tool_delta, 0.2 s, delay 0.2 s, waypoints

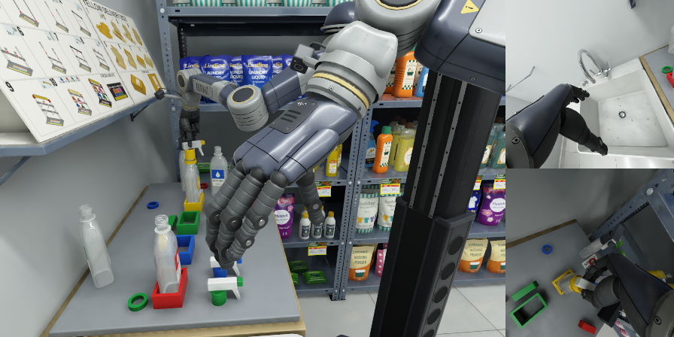R -241 276 980, 12 96 -25, -42 28 87, 15, tips 15 31 124, 23 60 125, 6 62 125, -10 42 56, -22 42 51. L 18 164 249, 0 100 0, 91 0 41, 96, tips 15 12 123, 21 -106 124, 4 -106 125, -13 -107 122, -28 -104 102. Base. Camera 563, 0 36 93, 100 1 0

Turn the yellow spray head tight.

R501497490500500500509t500496500i500505500m500505500r500499501l501498501 L500500500500500500500 B500500500
